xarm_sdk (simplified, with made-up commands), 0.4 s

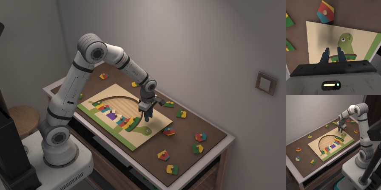R 521 -110 877, 0 0 -100, -97 -23 0, 26. Base. Camera -346 -1012 2068, 52 57 -64, 72 -70 -3
arm.set_servo_cartesian([520.7, -109.7, 876.6, -179.8, -0.3, -76.8])
arm.set_gripper_position(203)
base.move(0.0, 0.0, 0.0)

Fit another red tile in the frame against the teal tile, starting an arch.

arm.set_servo_cartesian([558.1, -205.9, 875.1, -180.1, -0.2, -64.2])
base.move(0.1, 0.0, 0.0)
